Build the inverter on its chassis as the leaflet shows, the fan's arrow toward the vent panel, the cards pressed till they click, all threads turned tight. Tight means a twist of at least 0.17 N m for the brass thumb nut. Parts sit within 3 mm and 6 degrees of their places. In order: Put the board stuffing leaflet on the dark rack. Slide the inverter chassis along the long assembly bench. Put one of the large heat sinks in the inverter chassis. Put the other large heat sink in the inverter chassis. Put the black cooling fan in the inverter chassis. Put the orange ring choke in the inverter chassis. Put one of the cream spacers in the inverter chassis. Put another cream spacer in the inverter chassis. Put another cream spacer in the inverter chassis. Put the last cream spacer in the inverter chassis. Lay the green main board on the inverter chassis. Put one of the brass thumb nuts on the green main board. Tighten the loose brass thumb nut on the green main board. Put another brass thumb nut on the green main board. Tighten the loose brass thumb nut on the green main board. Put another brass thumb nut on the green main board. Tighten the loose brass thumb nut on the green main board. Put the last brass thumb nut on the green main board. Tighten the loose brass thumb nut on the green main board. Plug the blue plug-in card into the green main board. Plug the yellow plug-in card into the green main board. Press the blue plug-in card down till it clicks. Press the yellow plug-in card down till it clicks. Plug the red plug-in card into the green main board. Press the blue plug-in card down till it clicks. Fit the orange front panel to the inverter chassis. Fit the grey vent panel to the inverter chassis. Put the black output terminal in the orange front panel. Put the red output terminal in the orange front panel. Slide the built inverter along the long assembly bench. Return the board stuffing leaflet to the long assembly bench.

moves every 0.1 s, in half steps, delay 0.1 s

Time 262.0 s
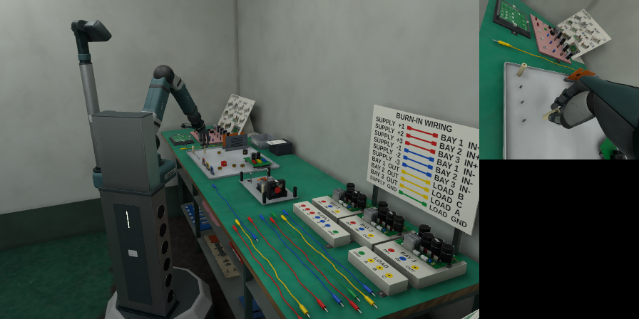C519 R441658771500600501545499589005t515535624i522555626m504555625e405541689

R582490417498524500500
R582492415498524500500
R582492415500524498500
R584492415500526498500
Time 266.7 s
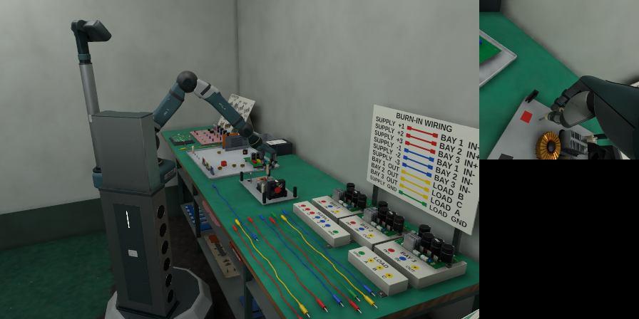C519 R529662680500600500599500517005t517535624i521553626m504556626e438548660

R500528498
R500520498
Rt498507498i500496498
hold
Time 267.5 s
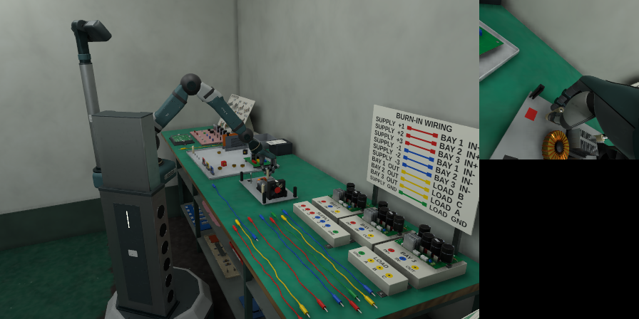C519 R529667680500600500599500517006t516534624i521554625m504556625e441551661

Rt500496500i500504500m500504500
Rt499495500i500509500m500508500
Ri500509500m500506500
Rt499500500i500506500m500503500
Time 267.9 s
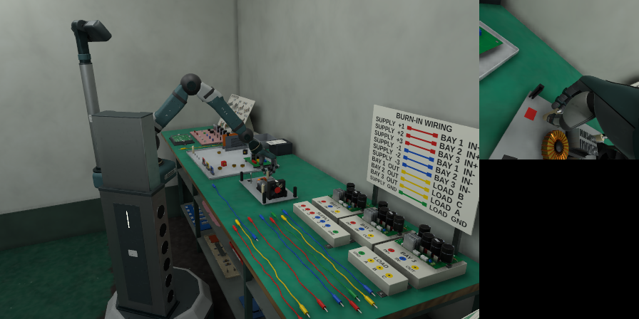C519 R529667679500600500599500517016t517530624i521560625m504561625e441551661

Rt499502500i500501500
Rt499502500
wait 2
R500490500t500497500i500504500m500503500
R498478502
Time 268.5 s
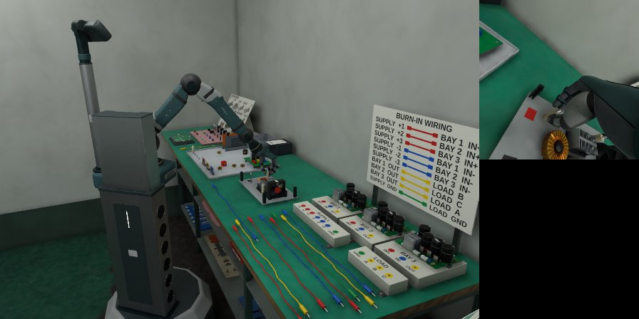C519 R529666679500600500599500517017t515531624i521562625m504563626e441551661

R489462509500498500500
R478452523500494500500
R457456547500488500500t500499500
R433468574500482500500
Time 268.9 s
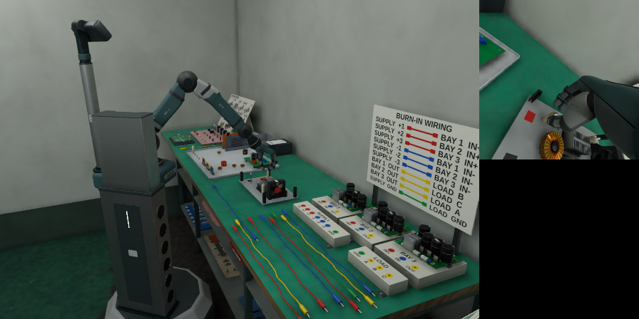C519 R526658683501600500598499520023t515528625i521566625m504566626e433545661

R420484589500478500500
R418494593500478502500
R418500593500476502500
R416500595500476500500
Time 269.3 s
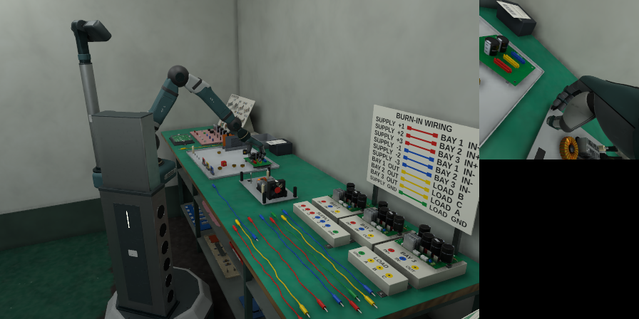C519 R512655698501600500595500533024t515527624i521566625m504566626e426541665

R413500597502474500500
R413500599500474500500
R415502599500472502500
R413502599500472502500
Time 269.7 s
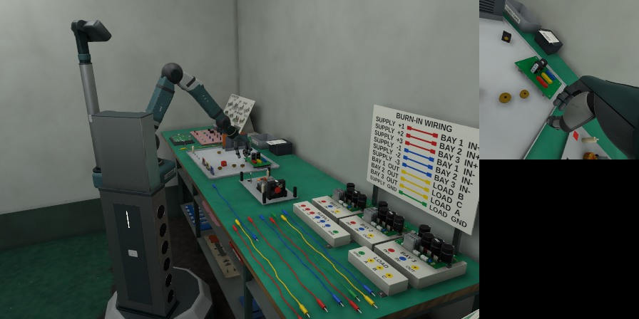C519 R492655719501600500585499552024t515527624i521566625m504566626e417538671

R413500599502472502500
R411500598502472500500
R411500598500472500500
R411502598500472502500
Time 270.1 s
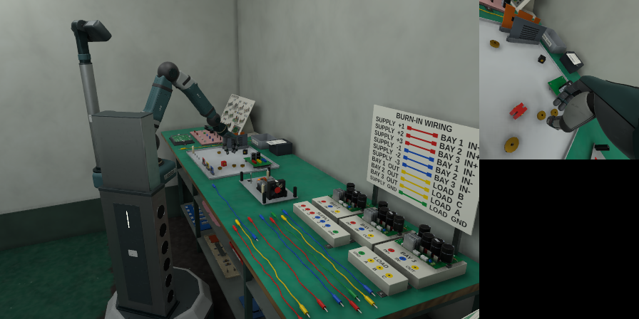C519 R477655736501600500575499566024t515527624i521566625m504566626e413538675

R413502599500472502500
R411502596502472500500
R411500596502472500500
R411500598502474500500
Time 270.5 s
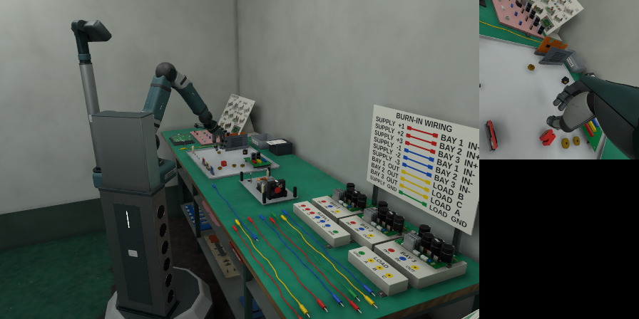C519 R460655755501600500560500580024t515527624i521566625m504566626e409539682

R411500598500474502500
R409500596500476502500
R411500596502476500500
R411502596502476500500
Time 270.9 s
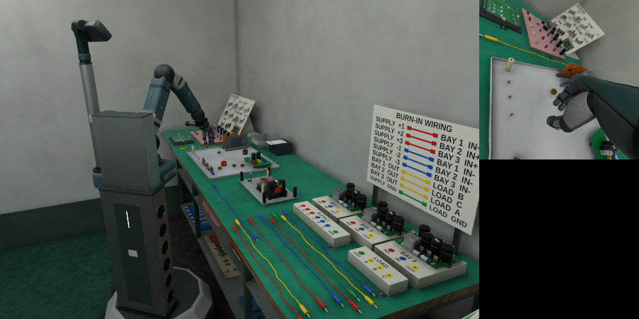C519 R442655775500600499544501590024t515527624i521566625m504566626e405542690

R411504596502478500500
R414506591500480502500
R425512579500484500500
R438520566502486500500
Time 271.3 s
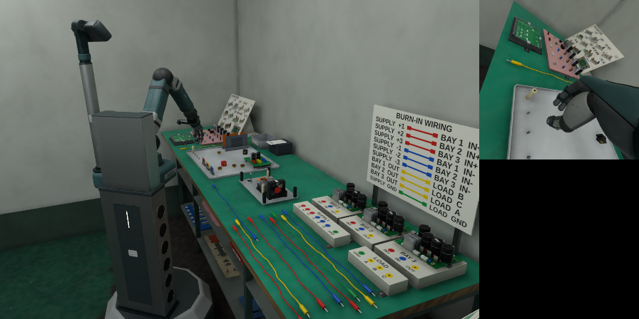C519 R425656794500600499528500596024t515527624i521566625m504566626e401547700

R455522545502490500500
R472518528
R487510513
hold
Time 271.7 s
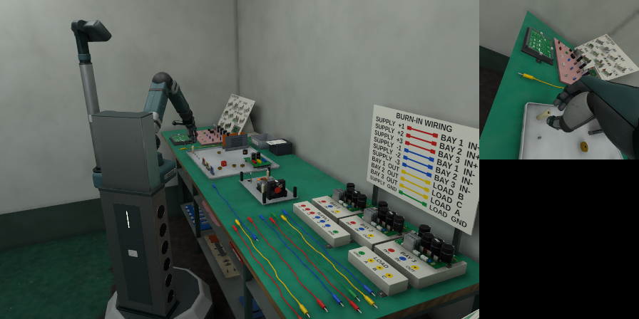C519 R416660804500600500521500598024t515527624i521566625m504566626e398553708

R498502500
hold
hold
hold
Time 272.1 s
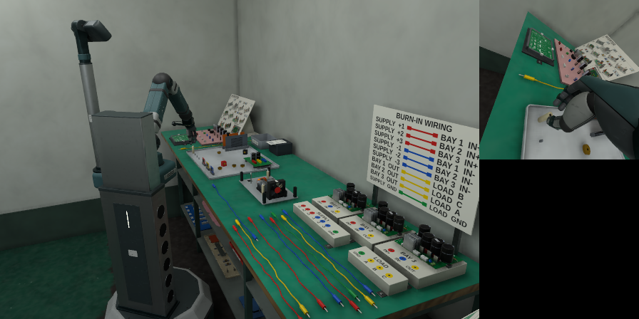C519 R415660805500600500521500598024t515527624i521566625m504566626e398553708

R502518500
R504534500
R502536500
R500528498
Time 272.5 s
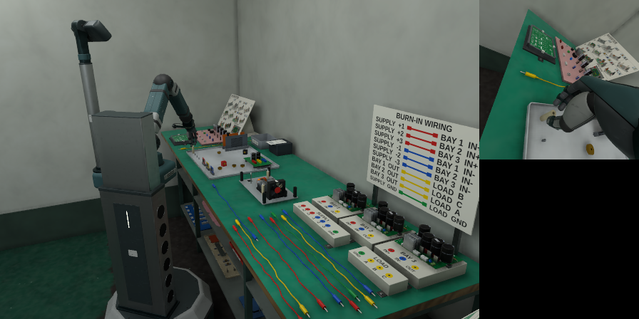C519 R415666805500600500521500598024t515527624i521566625m504566626e399555711

R500516498
hold
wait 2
Rt500505500i500496500m500494500
hold
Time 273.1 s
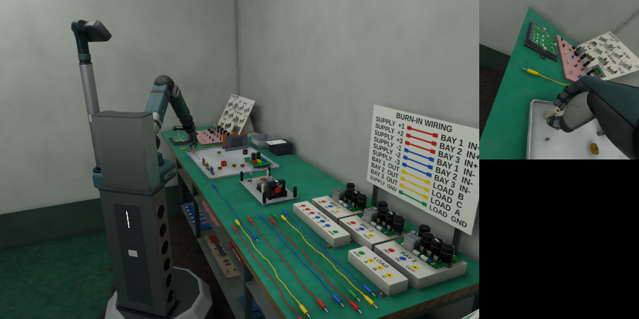C519 R415668805500600500521500598024t515527624i521566625m504566626e399556712

Rt500505500i500495500m500494500
Rt500505500i500495500m500494500
Rt500505500i500495500m500494500
Rt500505500i500495500m500494500
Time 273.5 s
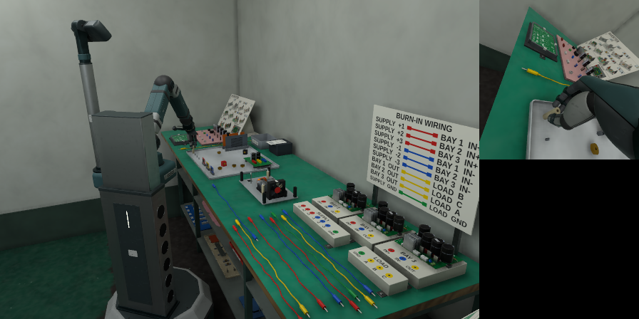C519 R415668805500600500521500598012t515533625i521561625m504559626e399556712

Rt500501500i500495500m500494500
Rt500503499i500499499m500498499
Rt500507497i500497498m500498498
Rt500509497
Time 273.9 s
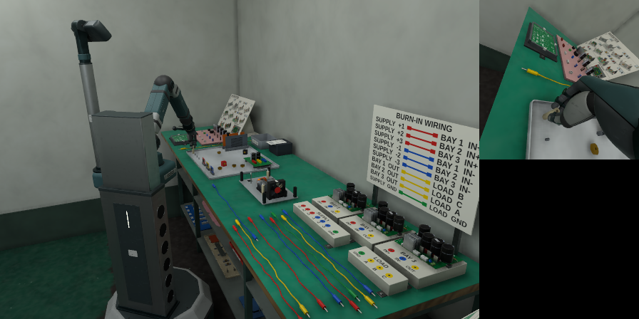C519 R415668805500600500521500598006t516534625i521557625m504554626e399556712

Ri500496499m500497499
hold
Rt499505499m500497499
Ri499497499
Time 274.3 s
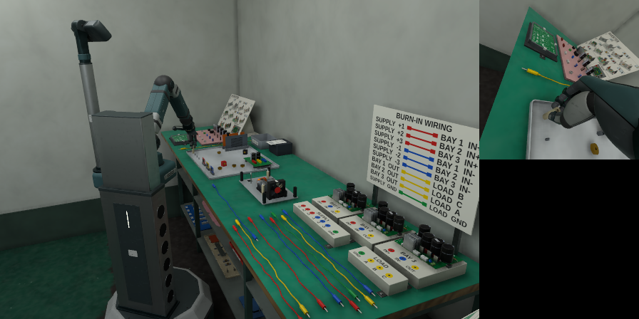C519 R415668805500600500521500598005t516536624i522558625m504555626e399556712

Rt499505499
R500494500
R500486500
R500478500
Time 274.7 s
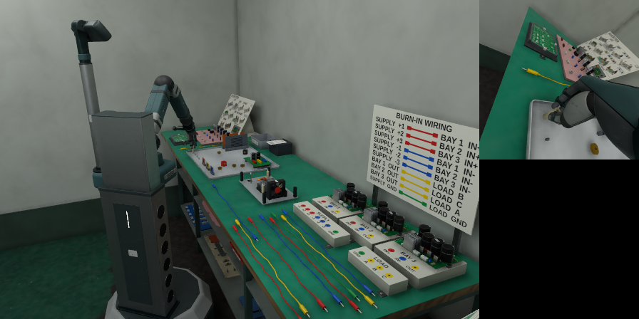C519 R415667805500600500521500598005t516536625i521557625m504555626e399556712

R500472500
R507472492
R516476475500504500500
R531482454500508500500
